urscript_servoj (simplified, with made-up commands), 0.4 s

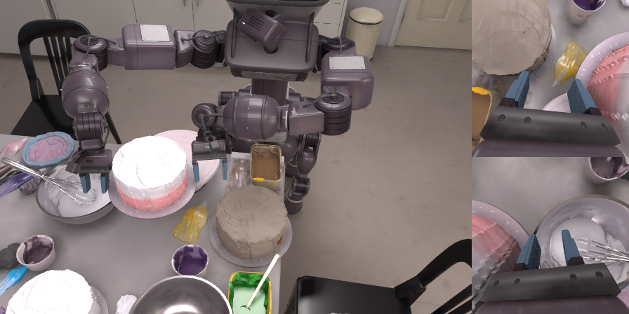R joints 120 98 -73 94 -91 62 19, 836 -444 135, 42 4 -91, 14 -99 2, 39. L joints 143 29 -86 93 61 -95 -75, 750 -135 130, 58 14 -80, 19 -98 -3, 68. Torso joints 22. Camera 1525 28 976, -71 -8 -70, -12 99 0
right: servoj([2.0959, 1.7122, -1.2809, 1.6392, -1.5848, 1.0897, 0.3318])
right: rq_move(149)
left: servoj([2.4931, 0.4996, -1.4971, 1.6160, 1.0599, -1.6631, -1.3033])
left: rq_move(69)
set_torso([0.022])

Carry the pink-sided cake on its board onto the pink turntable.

right: servoj([2.0877, 1.7428, -1.2729, 1.7015, -1.5703, 1.0832, 0.3577])
right: rq_move(142)
left: servoj([2.4911, 0.5035, -1.4832, 1.6634, 1.0523, -1.6703, -1.2544])
left: rq_move(63)
